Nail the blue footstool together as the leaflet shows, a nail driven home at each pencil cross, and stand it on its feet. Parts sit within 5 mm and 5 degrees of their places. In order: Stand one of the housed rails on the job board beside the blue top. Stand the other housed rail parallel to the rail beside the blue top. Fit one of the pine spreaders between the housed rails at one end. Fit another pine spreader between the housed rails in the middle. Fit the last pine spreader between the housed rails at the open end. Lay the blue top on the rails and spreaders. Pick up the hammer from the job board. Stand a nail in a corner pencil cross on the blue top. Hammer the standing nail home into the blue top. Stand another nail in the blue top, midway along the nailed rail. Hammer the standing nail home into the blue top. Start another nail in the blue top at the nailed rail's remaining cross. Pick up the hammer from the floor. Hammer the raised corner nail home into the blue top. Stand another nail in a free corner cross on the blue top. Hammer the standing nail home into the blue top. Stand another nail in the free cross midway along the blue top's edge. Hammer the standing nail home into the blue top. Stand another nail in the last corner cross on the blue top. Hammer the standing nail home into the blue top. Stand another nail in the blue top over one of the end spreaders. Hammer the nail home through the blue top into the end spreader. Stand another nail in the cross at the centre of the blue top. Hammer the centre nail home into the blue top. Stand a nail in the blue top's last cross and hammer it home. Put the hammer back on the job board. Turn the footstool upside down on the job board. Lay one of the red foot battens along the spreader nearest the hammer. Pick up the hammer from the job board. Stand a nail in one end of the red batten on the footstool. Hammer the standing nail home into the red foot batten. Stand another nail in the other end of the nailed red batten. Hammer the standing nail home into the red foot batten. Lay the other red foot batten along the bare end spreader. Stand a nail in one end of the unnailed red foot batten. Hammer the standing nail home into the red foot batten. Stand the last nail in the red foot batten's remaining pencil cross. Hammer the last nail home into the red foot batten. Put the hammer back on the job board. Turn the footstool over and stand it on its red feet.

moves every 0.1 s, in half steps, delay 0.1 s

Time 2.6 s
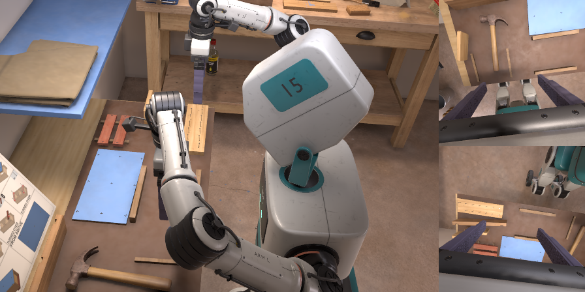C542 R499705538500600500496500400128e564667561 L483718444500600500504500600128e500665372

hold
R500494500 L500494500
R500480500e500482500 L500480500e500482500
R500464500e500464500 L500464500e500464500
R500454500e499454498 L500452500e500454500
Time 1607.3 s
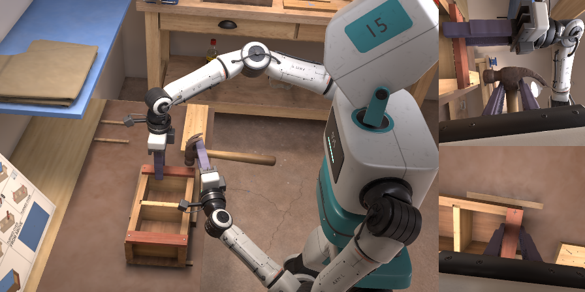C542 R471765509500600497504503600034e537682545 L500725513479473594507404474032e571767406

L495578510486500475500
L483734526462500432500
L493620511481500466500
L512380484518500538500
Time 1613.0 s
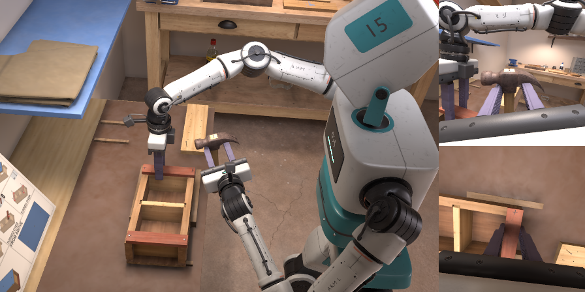C542 R471765509500600497504503600034e537682545 L510730513477500597594472522042e561754385

L500498500500500500463
hold
hold
L500498500502500493500
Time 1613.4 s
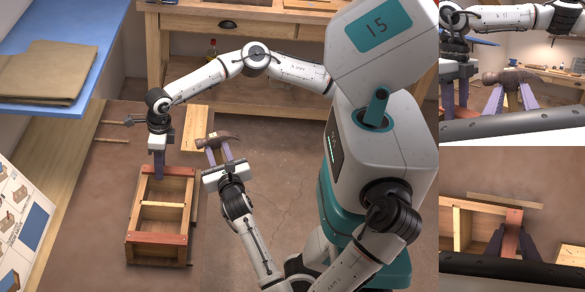C542 R471765509500600497504503600034e537682545 L510730513477500597593472522032e561754385

L494500500511500455500
L484504501521500414500
L480506502527500393500e504514520
L475506502526500391500
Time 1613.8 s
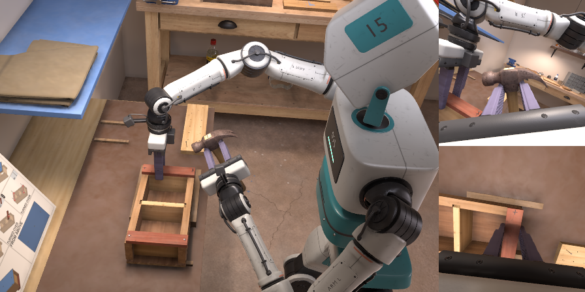C542 R471765509500600497504503600034e537682545 L508731513477500597572433517032e562756388

L467510502526500391500
L461512502524500398500
L475508502515500436500
L492500501
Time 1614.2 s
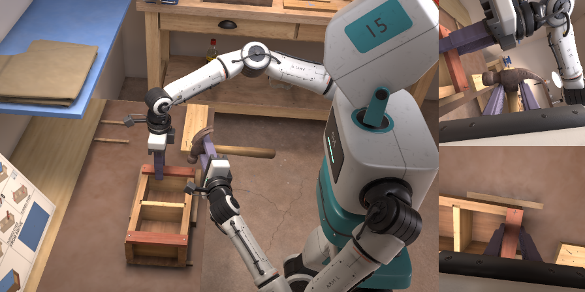C542 R471765509500600497504503600034e537682545 L501734513477500597503400501032e561758393

hold
hold
R500504500
R500506500
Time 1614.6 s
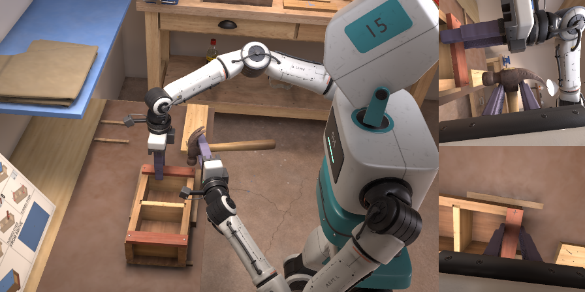C542 R471765509500600497504503600034e537682545 L500734513477500597500400500032e561758393

R500510500
R500512500
hold
hold
L499454503524502516500
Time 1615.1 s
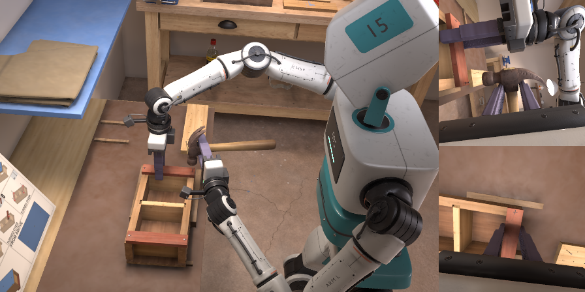C542 R471765509500600497504503600034e537682545 L501734513477500597501400500032e561758393

L497416503545502528500
L494438502533500519500
L492502502508498499500
L486646517478498459500
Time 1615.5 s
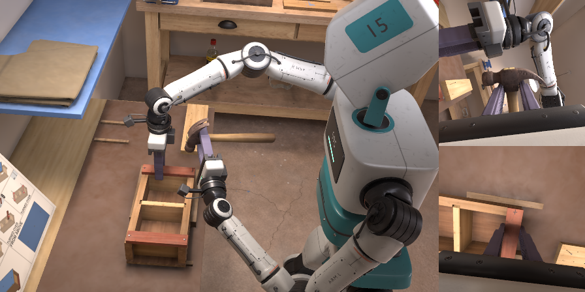C542 R471765509500600497504503600034e537682545 L500724514479477595512403479032e567764402

L484736524462500432500
L497550503493500485500
L513362481521500546500e498502513
R500512500 L510332480530500549500
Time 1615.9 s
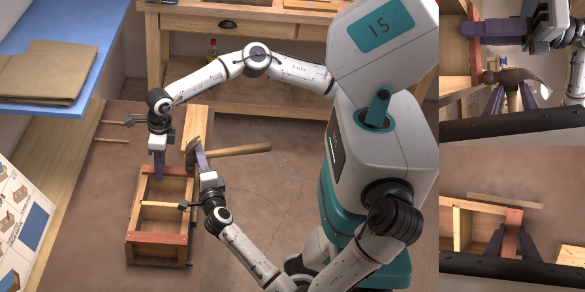C542 R471765509499600497504503600034e537682545 L499733515477483596504402483032e568765402

L506440494507500515500
L488638516477500461500
L483734526464500434500
L497548503494500487500
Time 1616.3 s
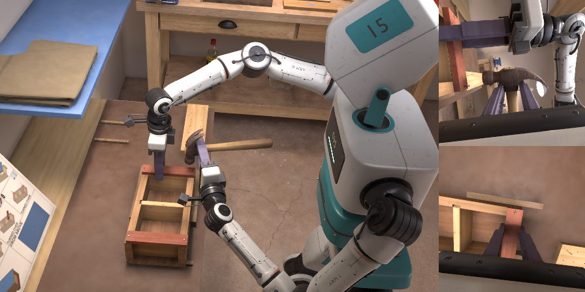C542 R471765509499600497504503600034e537682545 L498744516475492597490401489033e567764400

L515360481521500548500e500502515
L509332481530500549500
L505440494509500514500
L488636514479500460500
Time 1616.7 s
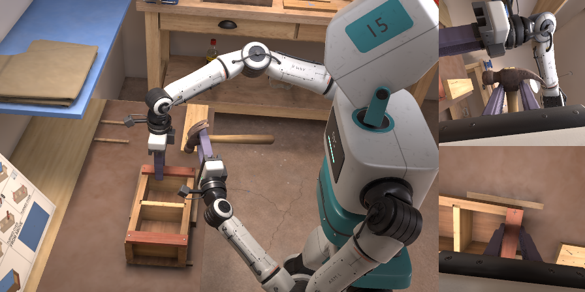C542 R471765509499600497504503600034e537682545 L500725514479478595512403480032e567764402

L483732524464500434500
L497546503494500487500
L515362483521500546500e498502513
L509332481530500549500
